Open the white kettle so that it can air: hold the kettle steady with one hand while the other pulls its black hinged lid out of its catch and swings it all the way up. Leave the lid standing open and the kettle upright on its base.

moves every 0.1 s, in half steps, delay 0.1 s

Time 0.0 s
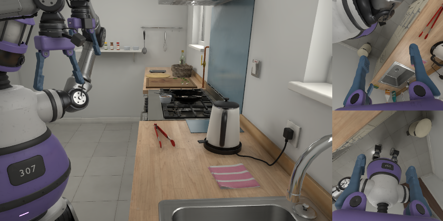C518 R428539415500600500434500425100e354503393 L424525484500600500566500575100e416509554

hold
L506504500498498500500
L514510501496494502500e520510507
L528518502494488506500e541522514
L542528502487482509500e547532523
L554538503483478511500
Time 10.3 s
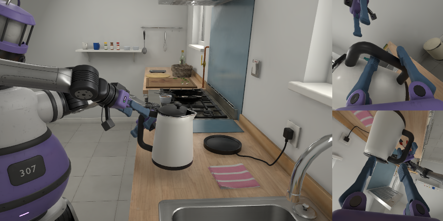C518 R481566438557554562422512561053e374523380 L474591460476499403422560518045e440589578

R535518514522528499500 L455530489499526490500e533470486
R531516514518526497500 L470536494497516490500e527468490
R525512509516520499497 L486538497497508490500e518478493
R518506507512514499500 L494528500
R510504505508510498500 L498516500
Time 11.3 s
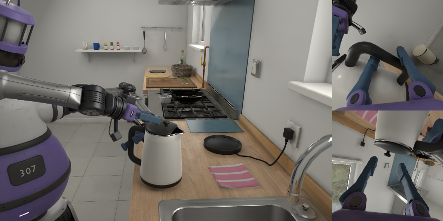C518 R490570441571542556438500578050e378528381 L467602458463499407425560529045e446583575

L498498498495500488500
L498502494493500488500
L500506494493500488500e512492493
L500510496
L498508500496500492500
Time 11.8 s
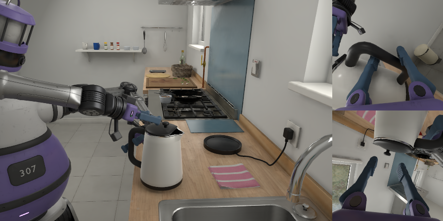C518 R490570441571542556438500578050e378528381 L467605457463498407427562528045e449582574

L496508500498500496510e506492496
L498506500498500496507
L500508502502500502500
R506504504 L502506502511500523500
R510508509 L502504500518500543477
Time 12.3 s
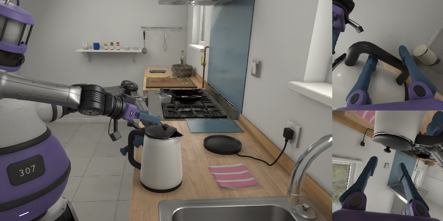C518 R490570441571542556438500578050e378528381 L467606457463498407422555530053e450580573

R515514515500498500500 L500502500523500555500
R525518519500496500497 L500500500523502557462
R533526526 L500502500521502553500
R536528528500498500493 L500502500517500545500
R530524528 L500502502511500525500
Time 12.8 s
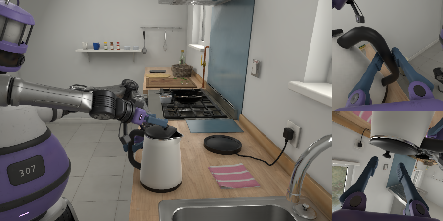C518 R497576447569543558436500577043e386535387 L467607456463498407407504537018e451579573

R527520524 L500502502504500508500
R519514517 L502506502502500502500
R511510511 L502508502500500502500
R506504502
hold
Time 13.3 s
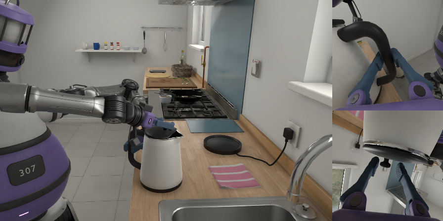C518 R502580451569542558436500577043e389540392 L467607456463498407407496537015e451578572

hold
R502500500500500500460
R502500500500500500460
R502502502500500500460
R500502502500500500461
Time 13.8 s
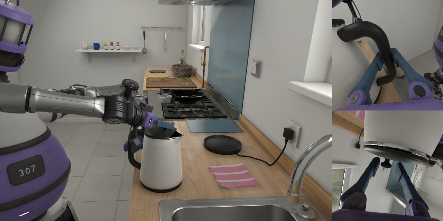C518 R502579451570542558436500577029e389541392 L467607456463498407407496537015e451578572

R498502504
hold
hold
hold
hold
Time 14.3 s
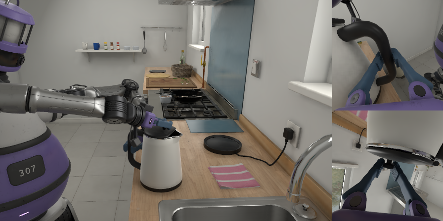C518 R502579451570542558436500577017e389541392 L466607457462497407407497538015e451578573

hold
R496500504498500496500
R496496504496500492500
R496492504493498488500
R494486504491498483500
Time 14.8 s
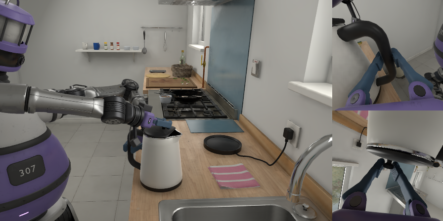C518 R502579451572540557436505577016e389540391 L466607457463497407407498538015e451578573

R492482504491500477500
R490476503490500473500
R486480505490498473500
R486478507488498469500
R481478509488498467500
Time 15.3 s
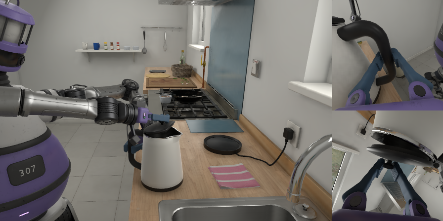C518 R500573452581526553441530575016e387541384 L467607457462498407407497538015e451578572

R479480509486498465500
R479480511486498465500
R477482511486498465500
R475484511486498465500e502548466
R475486511486498465500e502558466
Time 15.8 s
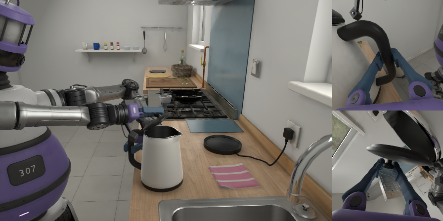C518 R495568454586507551454555569016e387547377 L467607457463498407407497537015e451578572

R475488511488498465500e502550474
R473490512486498463500e501546480
R473494512486498465500
R473496512486498465500
R473498512486498465500
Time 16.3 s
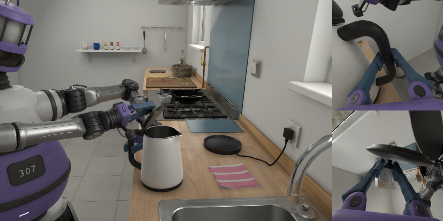C518 R488565456584485552477576560016e388560370 L467607457463498407407497537015e451579572

R473500512488498467500
R475502511490498471500
R477504511490498473500
R481504509491498479500
R486504507493500484500
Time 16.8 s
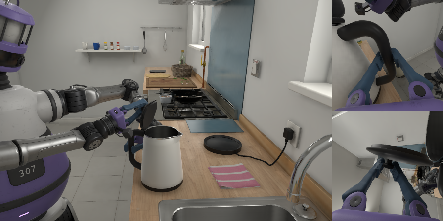C518 R482564459576466556502587550016e388572369 L467607456463498407407497537015e451578572

R490504505495500488500
R494504504496498492500
R496504502
hold
hold
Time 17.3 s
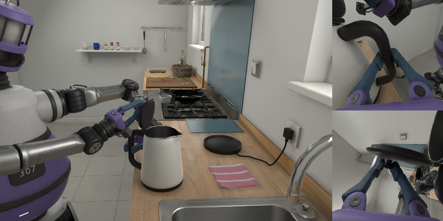C518 R480564460573462557509588547016e388574369 L467607457463498407407497537015e451578572

hold
R498504500500500502530
R498504498 L502504500500500498525
R496504498 L502500500
R496502496 L502498502498500494500
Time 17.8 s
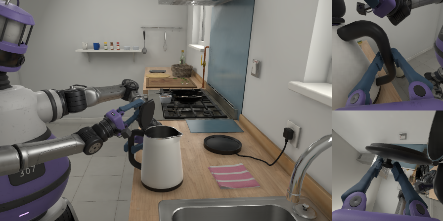C518 R480565460573463557508588547045e388574368 L467607456463498407407497537016e451579572

R496502496 L500498502489500475500
R492504494 L500498500481498455500
R483510485 L500498500477498443500
R471514476 L500498500477498441500
R460520470 L500500500479498445500
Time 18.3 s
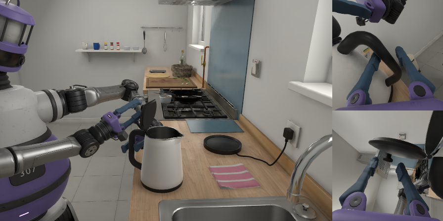C518 R476567456574463557508588547046e385575364 L467607457463498407414540533040e450579573

R452524465 L500500500481500451500
R454524465e466508456 L498496500486500467500
R460520470e472504466 L498492500491500481500e500498500
R471512478 L500484500493500488500e500492500
R483508487 L500478498493500488500e498496502
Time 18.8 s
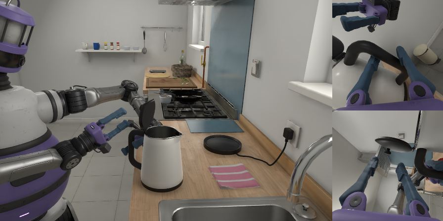C518 R465572448574463557508588547046e377577353 L467606457463498407426562527045e450579573

L498470500
R496500500 L498462500
L502448502493498488500
L510438505493494486500
L525448509495484488500
